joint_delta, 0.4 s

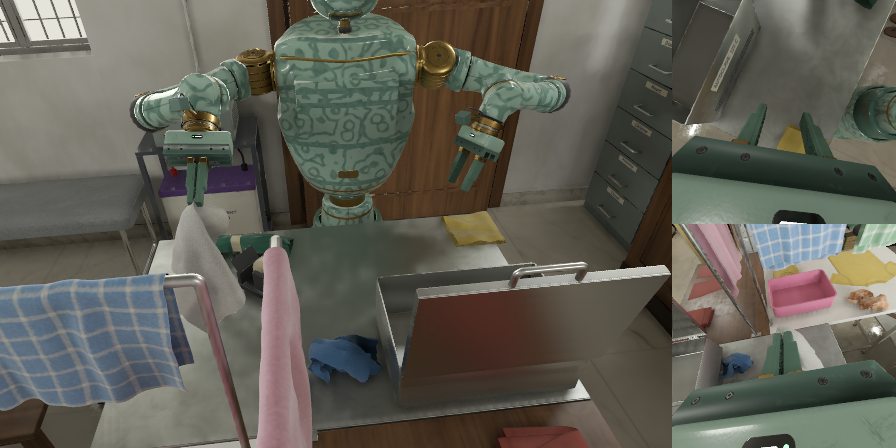R joints 92 50 -64 101 72 -85 68, 670 -279 349, 84 0 -54, 5 -100 8, 2. L joints 53 73 -35 133 116 -91 5, 417 248 207, 28 -41 -87, -94 -30 -17, 47. Torso joints 291. Base. Camera 1332 -43 769, -81 0 -59, 2 100 -3

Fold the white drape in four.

R567454497528533410537501 L462471518483465588473497 B500500500
